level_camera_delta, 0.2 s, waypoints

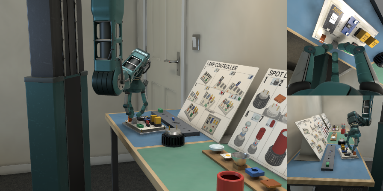R -43 317 1391, 1 100 -4, 44 -4 -90, 17, tips 0 -16 150, 15 9 151, -15 9 151. Base. Camera 378, 0 17 99, 100 1 0

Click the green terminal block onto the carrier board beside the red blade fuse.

R500488500500500500504t500497502i503502501m498501501 B500500500
